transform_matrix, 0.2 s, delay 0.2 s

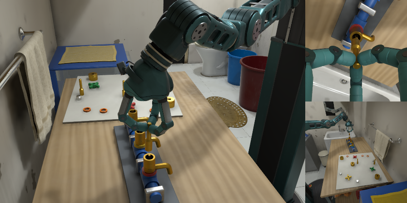R 709 171 172, 0 0 -100, -94 35 0, 5, tips 0 -10 135, 10 6 135, -10 6 135. Base. Camera 968 602 504, -47 -75 -46, -85 53 0
matrix: -0.351 -0.936 0.002 0.709 -0.936 0.351 0.000 0.171 -0.001 -0.002 -1.000 0.172; gripper: 0.005; thumb: 0.000 -0.010 0.135; index: 0.010 0.006 0.135; middle: -0.010 0.006 0.135
base: 0.000 0.000 0.000

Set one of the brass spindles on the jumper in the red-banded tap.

matrix: -0.347 -0.938 -0.023 0.708 -0.938 0.347 0.002 0.172 0.006 0.022 -1.000 0.165; gripper: 0.000; thumb: 0.000 -0.003 0.130; index: -0.001 0.000 0.127; middle: 0.001 0.000 0.127
